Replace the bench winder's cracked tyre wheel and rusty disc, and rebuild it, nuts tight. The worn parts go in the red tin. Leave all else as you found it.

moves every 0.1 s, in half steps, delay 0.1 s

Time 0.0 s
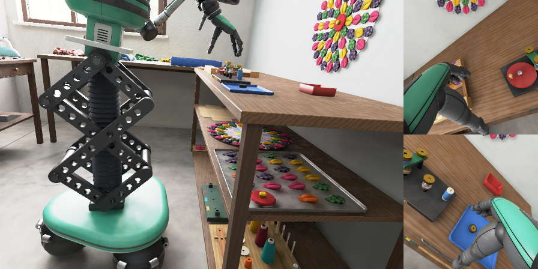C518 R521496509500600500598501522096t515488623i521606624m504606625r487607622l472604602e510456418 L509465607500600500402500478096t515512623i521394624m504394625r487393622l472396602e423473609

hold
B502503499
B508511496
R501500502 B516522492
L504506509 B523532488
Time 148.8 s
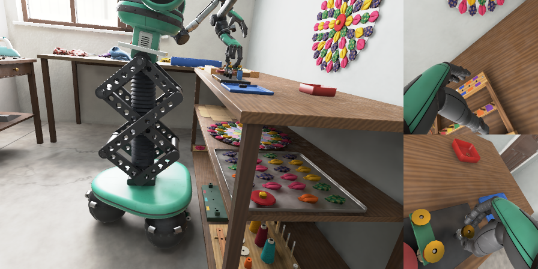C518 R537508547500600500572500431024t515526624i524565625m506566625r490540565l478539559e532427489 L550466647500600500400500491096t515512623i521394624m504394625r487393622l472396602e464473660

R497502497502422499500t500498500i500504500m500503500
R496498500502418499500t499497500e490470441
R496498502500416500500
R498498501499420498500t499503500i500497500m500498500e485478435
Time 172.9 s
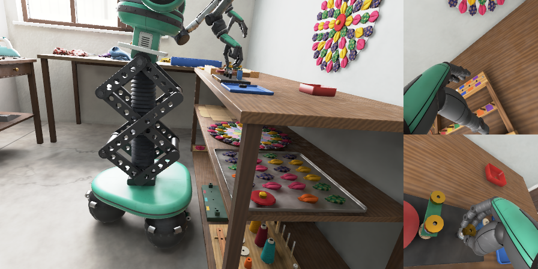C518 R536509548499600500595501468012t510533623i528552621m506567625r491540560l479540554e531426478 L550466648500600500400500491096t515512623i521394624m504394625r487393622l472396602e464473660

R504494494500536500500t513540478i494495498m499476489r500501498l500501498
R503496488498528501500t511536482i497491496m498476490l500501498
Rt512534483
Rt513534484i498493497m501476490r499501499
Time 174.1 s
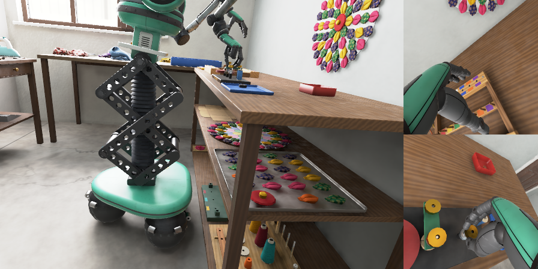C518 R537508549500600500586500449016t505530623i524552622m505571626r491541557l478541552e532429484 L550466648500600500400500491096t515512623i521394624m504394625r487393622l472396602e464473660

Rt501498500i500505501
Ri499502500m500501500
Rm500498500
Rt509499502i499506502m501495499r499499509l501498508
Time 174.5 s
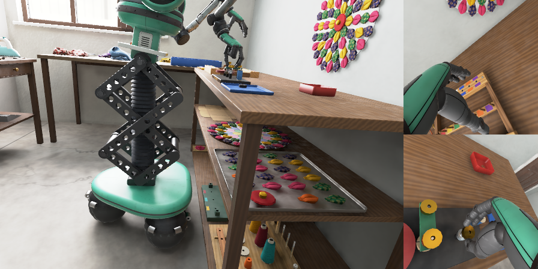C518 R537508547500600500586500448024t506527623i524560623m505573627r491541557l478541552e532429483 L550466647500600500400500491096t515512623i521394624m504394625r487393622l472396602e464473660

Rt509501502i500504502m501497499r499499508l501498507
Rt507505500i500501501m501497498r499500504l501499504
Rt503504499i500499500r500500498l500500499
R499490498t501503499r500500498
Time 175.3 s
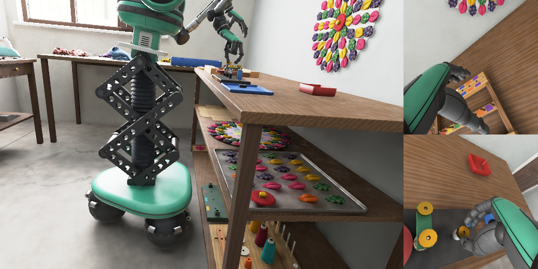C518 R536503546500600500586500448027t515526624i524567625m506569625r490540564l479539558e531426482 L550465647500600500400500491096t515512623i521394624m504394625r487393622l472396602e464473660

R500464535501542502500m500501500e498492555
R498482562501558502500e492488593
R496500582500562500500e488512614
R494518572498556501500e494554592
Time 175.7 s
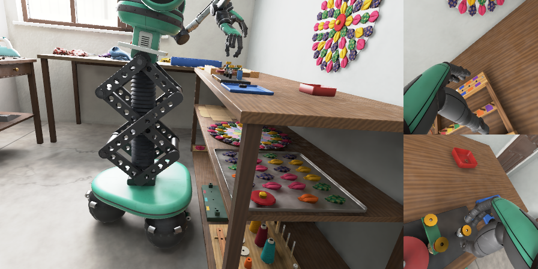C518 R536496556500600500565500424032t515523625i524570625m506570625r490540566l479539560e531423492 L550465647500600500400500491096t515512623i521394624m504394625r487393622l472396602e464473660

R494528546500548500500e499582559
R500522520502532499500e500560526
Re500526509
R500502500500502500500
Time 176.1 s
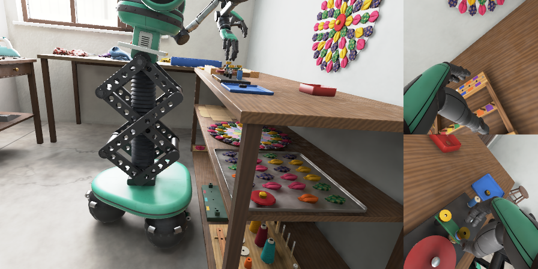C518 R535501565500600500539500408032t515523625i524570625m506570625r490540566l479539560e530436507 L550466647500600500400500491096t515512623i521394624m504394625r487393622l472396602e464473660

hold
Rt500501500i500499500m500499500
R500502500500494500500
R498508501500484500500e502508495
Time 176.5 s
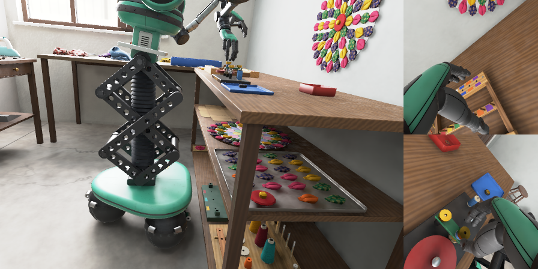C518 R535501565500600500539500408031t515523625i524570625m506570625r490540566l479539560e530437507 L550466647500600500400500491096t515512623i521394624m504394625r487393622l472396602e464473660

R496516502500478500500e504520489
R497522499502476499500e504528489
R500516500502482499500e504522489
R500506500
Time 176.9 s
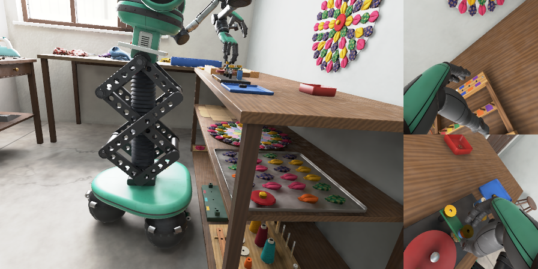C518 R534505565500600500553500415030t515524625i524569625m506569625r490540566l479539560e530440505 L550465647500600500400500491096t515512623i521394624m504394625r487393622l472396602e464473660

hold
Rt500502500
Rt500506500i500495500m500495500
Rt500506500
Rt500506500i500495500m500495500
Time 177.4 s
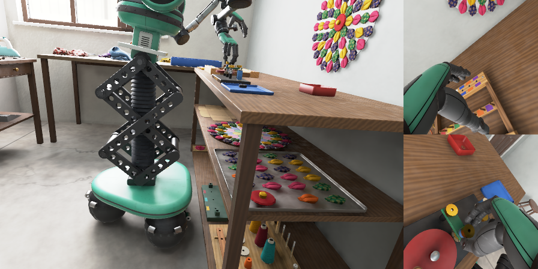C518 R534505565500600500554500416028t515526625i524568625m506568625r490540566l479539560e531441505 L550466647500600500400500491096t515512623i521394624m504394625r487393622l472396602e464473660

R500500500t500501499i500495500
Rt502523492i498490497m500490496r500500499l500500499
Rt505541480i497481493m499481491r500500497l500500497
Rt507548472i496478489m499477487l501500497
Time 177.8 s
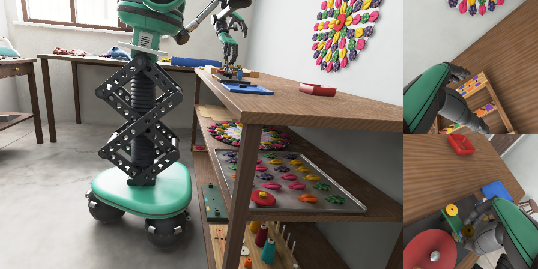C518 R535505565500600500554500416020t515529624i524563626m506565625r490540566l479539560e531441505 L550466647500600500400500491096t515512623i521394624m504394625r487393622l472396602e464473660

Rt505541479i497482492m499481490r500500497
Rt505538482i498482493m501482492r500500497l501501497
Rt506540480i498478492m503482492
Rt505542478i497478491m502481491r500500497
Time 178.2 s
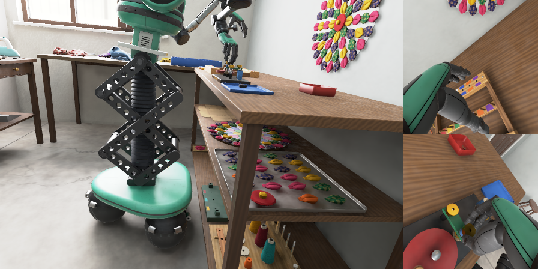C518 R534506566500600500555500416016t515531624i524563625m503562624r490540562l479539556e531442505 L550466648500600500400500491096t515512623i521394624m504394625r487393622l472396602e464473660

R501500497500492500500t503537482i496481493m501484493r500500497l500500498
R501500497500478500500t502533486i496484494m501486494l500500498e503510488
R501500497500468500500t500529488i496486495m500488495r500501497l500500498
R501500497500464500500t499526490i497487496m501490496l500501498
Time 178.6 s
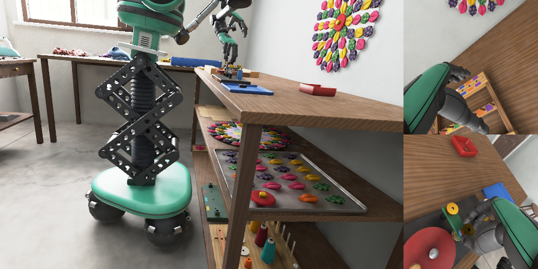C518 R534506565500600500560500420017t517531624i525563625m505562624r490540559l479540553e531442504 L550465647500600500400500491096t515512623i521394624m504394625r487393622l472396602e464473660

R501498497499464498500t497524491m501492496e503468486
R501498497499466498500t495524492i497487496m501493497r499501499
R502500499500474500500t493524491l500501499e502478488
Rt492527490i498486495m500491496r500502499
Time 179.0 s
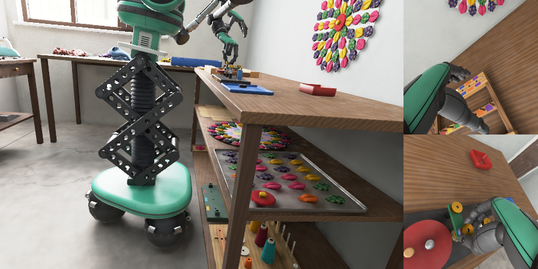C518 R534506565500600500579500438017t521530624i524564626m505562624r490541557l479541551e532438500 L550465647500600500400500491096t515512623i521394624m504394625r487393622l472396602e464473660

hold
Rt491529488i499485494m500490495
Rt491530487m500489495
R499500498500488500500t495543476i497477490m500482491
R499498498500474500500t497549469i496474488m500479488
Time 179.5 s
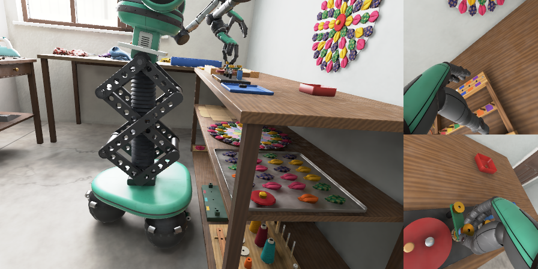C518 R534506565500600500581500442017t521531624i524563625m505562624r490543556l478542551e532437500 L550466647500600500400500491096t515512623i521394624m504394625r487393622l472396602e464473660

R500498496500474500500t497550468i495473487m499478488
Rm500478488
Rt495549469i498472487
R499498498t493548470i496474488m498480490
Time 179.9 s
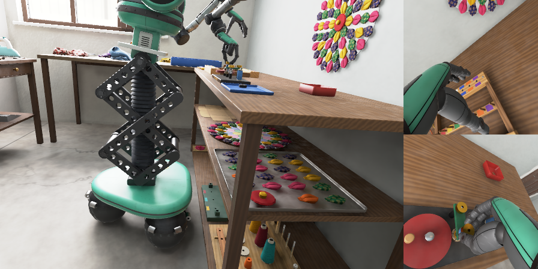C518 R534506565500600500589500454015t523532624i524563625m507561624r490543556l478542551e532436497 L550466648500600500400500491096t515512623i521394624m504394625r487393622l472396602e464473660

Rt490545474i496477490m498483492
R499498498500488500500t487538480i498481493m498486494
R499500498500472500500t485532485i500485494m498489495r499501499
R500500496500474500500t486524490i498489497m501492497
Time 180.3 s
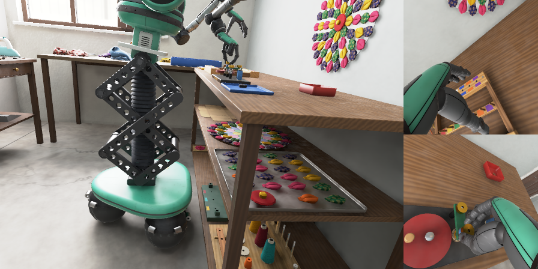C518 R534506565500600500590500456016t522532624i524563625m505562624r490543556l478542551e532435496 L550466648500600500400500491096t515512623i521394624m504394625r487393622l472396602e464473660

R499498494500486500500t487520492i499491497m501493497
Rt489519493m501493498
R499500494
Rt493523491i499491497m500491496
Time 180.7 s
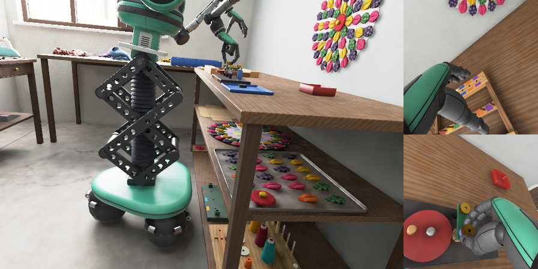C518 R534505565500600500594500467018t518530624i524563625m507564625r490544555l478542550e532434494 L550466648500600500400500491096t515512623i521394624m504394625r487393622l472396602e464473660

R499500494500470500500t497511497i499496499m500495498e499482478
R501500497500426500500t503500500i500501500m499499499
R502498495499426498500t504499500i500503500m499500500
R500498496499462498500t503499500i500503500m499501500
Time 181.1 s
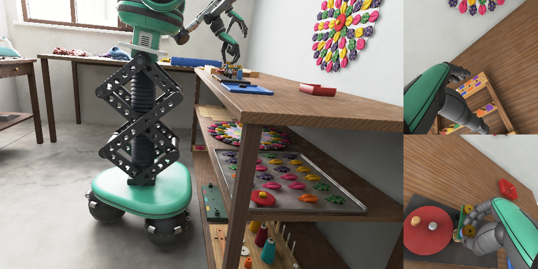C518 R534506566499600500600500492019t515529625i524562625m507565625r490544555l478542550e532431489 L550466648500600500400500491096t515512623i521394624m504394625r487393622l472396602e464473660

R500500500500490500500t499499499i500503500m500503500
R501500502t499498499i500503500m500504500
Rt497493499i500506500m500506500r500499502l500499501
Rt497494500r500498506l501498505
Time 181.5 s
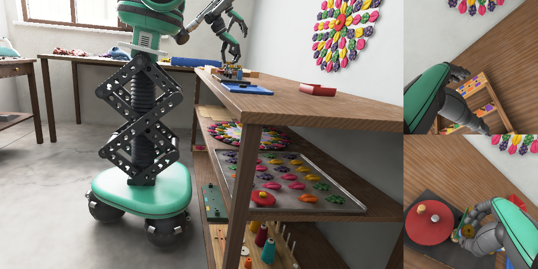C518 R534506565500600499600500509026t518526624i524566625m506567625r490544555l478542550e532430485 L550466647500600500400500491096t515512623i521394624m504394625r487393622l472396602e464473660

Rt497496500m500502500r500498508l500498504
Rt499500500r500498506l501499506
R500500500500522500500r500500503e500500520
R500500500501554502500r500500502l501500504
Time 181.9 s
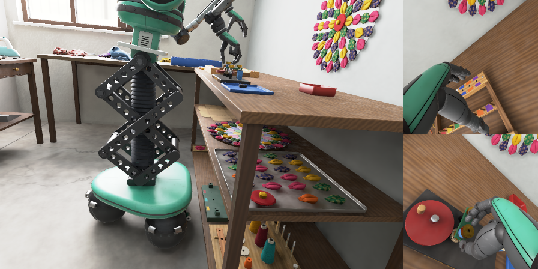C518 R534506565500600500600500509035t515521624i524571625m506571625r490541563l478540555e532430485 L550465647500600500400500491096t515512623i521394624m504394625r487393622l472396602e464473660

R499500503501574502500r500500502l500500502
R498500501500580500500e497526563
R500500500498580501500
R500500500498578501500r500499501e494546546
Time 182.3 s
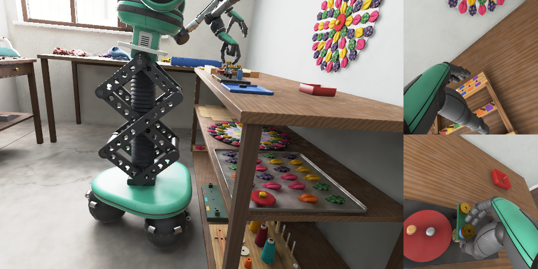C518 R534506565500600501592501460034t515522624i524571625m506571625r490541565l478539559e532435496 L550466647500600500400500491096t515512623i521394624m504394625r487393622l472396602e464473660

R500500500500558500500e495550528
R499500498500526500500
hold
hold
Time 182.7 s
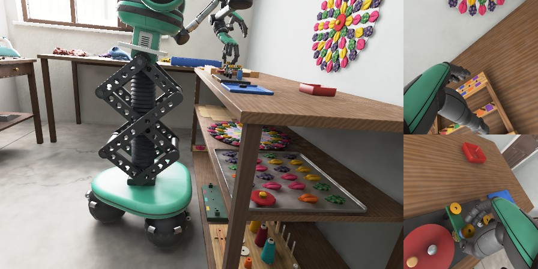C518 R534506565500600500568500427034t515522624i524571625m506571625r490540566l478539559e531443502 L550466647500600500400500491096t515512623i521394624m504394625r487393622l472396602e464473660

R501500497
R503500481e504486483
R505500465e505470476
R506498465e505468472
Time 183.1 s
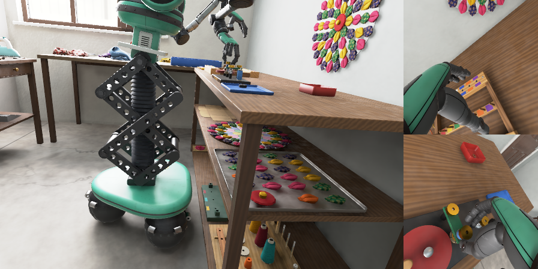C518 R535506563500600500568500427036t515520624i524571625m506571625r490540566l478539559e532442501 L550466648500600500400500491096t515512623i521394624m504394625r487393622l472396602e464473660

R511498469t500504500e503476477
R520498476t500507500i499500501e501478482
R526500484t502509500e500482489
R529500496t504510499e499490498
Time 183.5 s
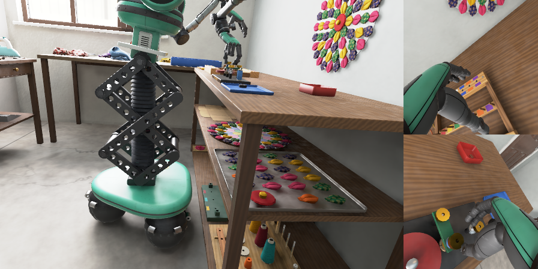C518 R537506557499600500568500427039t511517624i524572625m506571625r490540566l478539559e532436495 L549465647500600500400500491096t515512623i521394624m504394625r487393622l472396602e464473660

R529498507t506508500e499494503
R525498518t507505500
R516500528t507501501
R502502530t504498500
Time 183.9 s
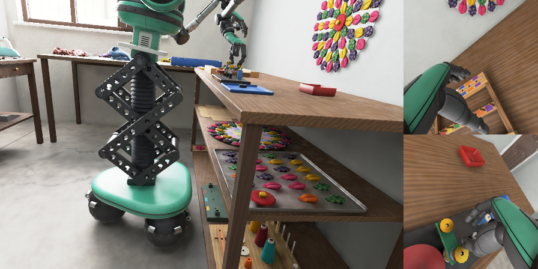C518 R542505558499600500568501427028t516528624i523571626m506571625r490540566l478539559e532434495 L550465647500600500400500491096t515512623i521394624m504394625r487393622l472396602e464473660

R491500526t502496500
R482500519t500495500
R477500512t498494501e498512512
R473500503500500500500t496492501e500508504
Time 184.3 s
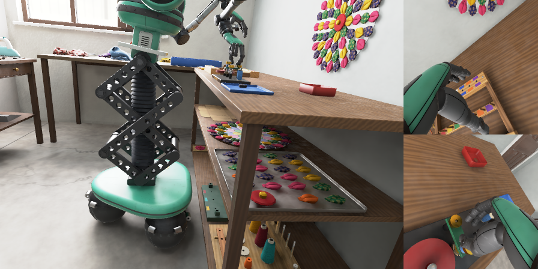C518 R541505564500600500568500427027t521529623i523571626m506571625r490540566l478539559e531435501 L550466647500600500400500491096t515512623i521394624m504394625r487393622l472396602e464473660

R471500493t495491501e500494500
R475500482t492492501e500484491
R482498473t489496500e501480487
R494498470t490501500e502478480
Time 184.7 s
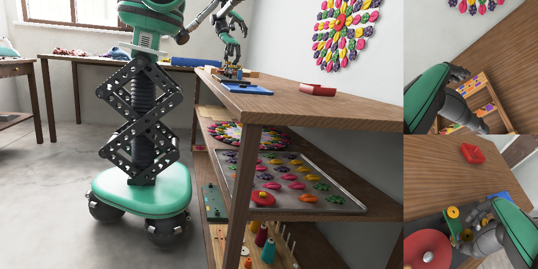C518 R536506562500600500568500426040t519516625i523571626m506571625r490540566l478539559e531435501 L550466648500600500400500491096t515512623i521394624m504394625r487393622l472396602e464473660

R506500469t493505499e502480475
R518500477t497506499e501486482
R525498487t500506499
R525500498t502505500
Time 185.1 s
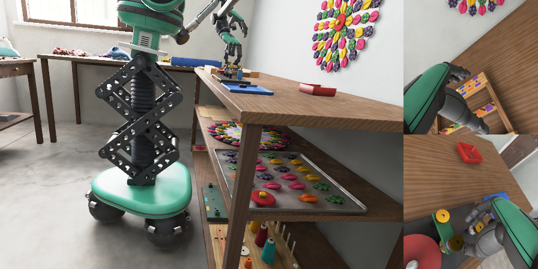C518 R538506557500600500568500427037t509519624i523571626m506571625r490540566l478539559e531431497 L550465647500600500400500491096t515512623i521394624m504394625r487393622l472396602e464473660

R527498506t505505500
R522498516t508504501
R513500525t509501501
R502500530t509498501
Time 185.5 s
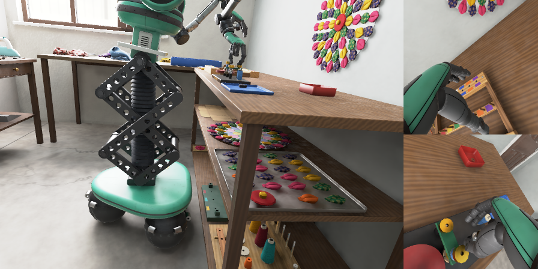C518 R543505558500600500568500427028t510528623i523571626m506571625r490540566l478539559e531431496 L550465647500600500400500491096t515512623i521394624m504394625r487393622l472396602e464473660

R491502530t508494501e498520525
R480502524t505492501e499524518
R473500514t502490501e499520513
R470500502t498491501
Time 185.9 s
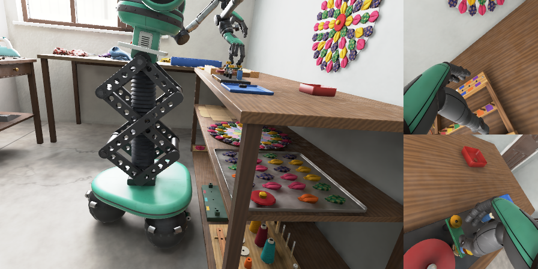C518 R541505564500600500568500426029t521527624i523571626m506571625r490540566l478539559e531434501 L550466647500600500400500491096t515512623i521394624m504394625r487393622l472396602e464473660

R471500493t496492501
R476500484t493494501
R481500476t491498500e502486484
R494500472t491502500e501476482
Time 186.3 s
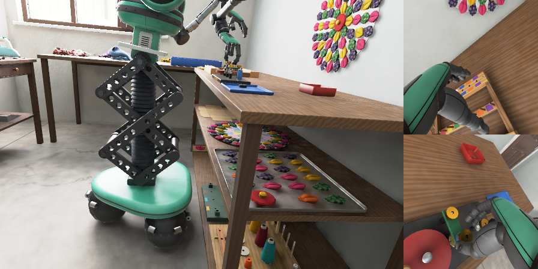C518 R536505562500600500568500426041t521515625i523571626m506571625r490540566l478539559e531435501 L550466648500600500400500491096t515512623i521394624m504394625r487393622l472396602e464473660

R505498472t492506499e501476478
R516500476t495509499e501486482
R526498484t499510499
R527500497t502508500
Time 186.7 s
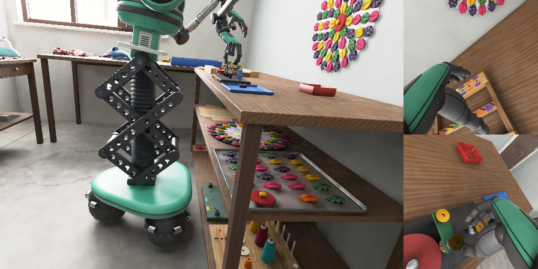C518 R537505557500600500568500427039t509518624i523571626m506571625r490540566l478539559e531431497 L550465647500600500400500491096t515512623i521394624m504394625r487393622l472396602e464473660

R527500506t505508500
R521500517t507506500
R513500525t508502500
R502500530t508498501
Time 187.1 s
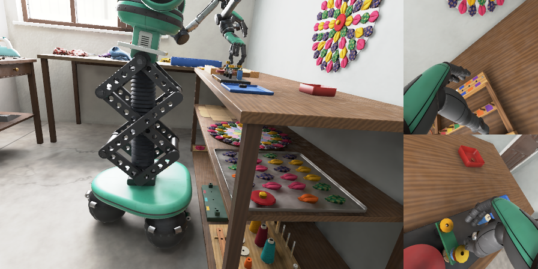C518 R542505558500600500568500427027t510529623i523571626m506571625r490540566l478539559e531431496 L550465647500600500400500491096t515512623i521394624m504394625r487393622l472396602e464473660

R491500530t507495501e498516525
R482500523t505492501e499522518
R472500516t502490501e499524513
R462500512t499489502e499530513
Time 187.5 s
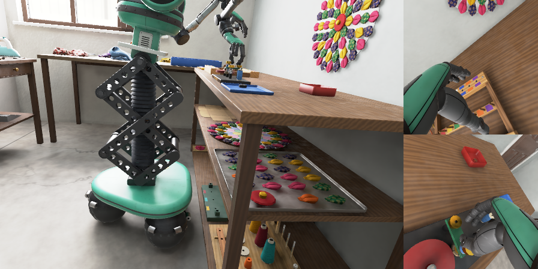C518 R541505563500600500568500426027t521529623i523571626m506571625r490540566l478539559e531434501 L550466647500600500400500491096t515512623i521394624m504394625r487393622l472396602e464473660

R456500510t496491501e500534511
R469500505t494493501e500522509
Rt496500500
Rt497503500
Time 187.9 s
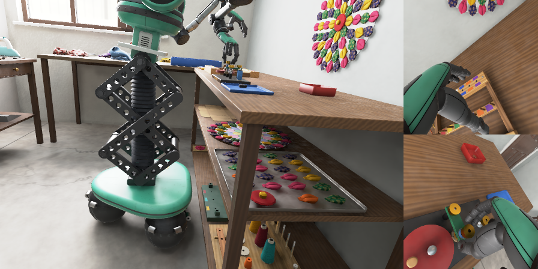C518 R534505565500600500568500427038t517518625i523571626m506571625r490540566l478539559e531439503 L550466647500600500400500491096t515512623i521394624m504394625r487393622l472396602e464473660

hold
R501498497
R503498481e503484486
R505500465e504470474
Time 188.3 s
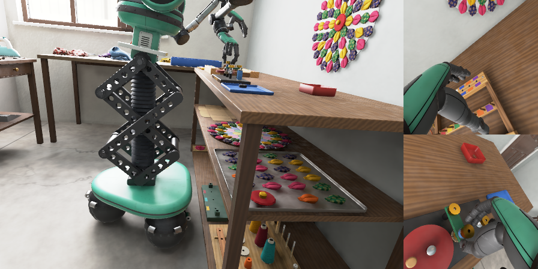C518 R535505565500600500568500427034t515522625i523571626m506571625r490540566l478539559e531439502 L550466647500600500400500491096t515512623i521394624m504394625r487393622l472396602e464473660

R506500465e503470472
R511498469t500504499e501474478
R518498477t501507499e500476480
R526498484t502509499e500484489
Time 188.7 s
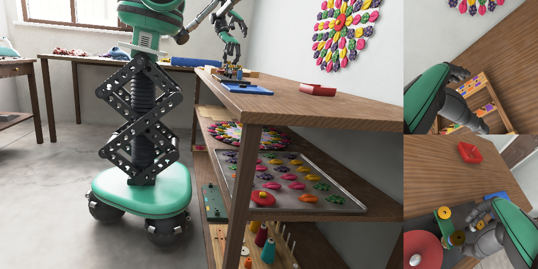C518 R536505558500600500568500427040t512517625i523571626m506571625r490540566l478539559e532433497 L549465647500600500400500491096t515512623i521394624m504394625r487393622l472396602e464473660

R532498497t504509499e499492498
R532498508t506508499e499496503
R523500518t508504500e497500514
R513502525t507500500
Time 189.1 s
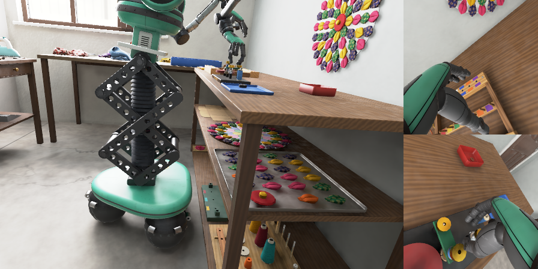C518 R542505557500600500568500427028t513528623i523571626m506571625r490540566l478539559e532431495 L550465647500600500400500491096t515512623i521394624m504394625r487393622l472396602e464473660

R501500528t504497501
R492498527t502495501e498516520
R483500521t500494501e499522518
R477500512t498494501e500520511
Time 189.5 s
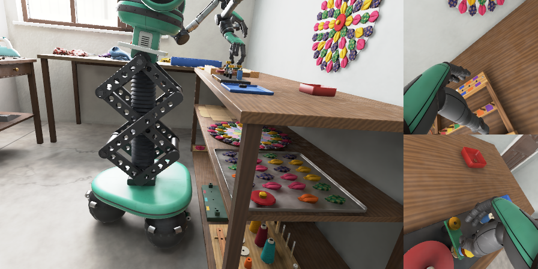C518 R542505563500600500568500426029t520528624i523571626m506571625r490540566l478539559e531433500 L550466647500600500400500491096t515512623i521394624m504394625r487393622l472396602e464473660

R472500501t496493501e501512502
R471500493t495493501
R477500482t493495501
R482500473t491498500e502484484
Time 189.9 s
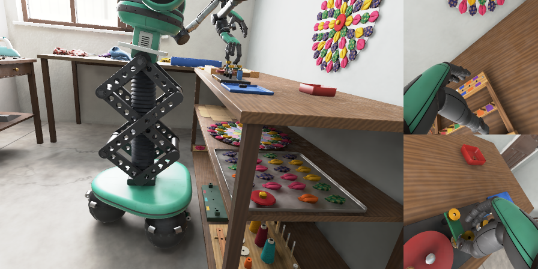C518 R537505564500600500568500427037t521519625i523571626m506571625r490540566l478539559e531435501 L550466648500600500400500491096t515512623i521394624m504394625r487393622l472396602e464473660

R495500469t491502499e501474482
R507498471t493506499e501474478
R518498477t498507499
R527498486t501507499
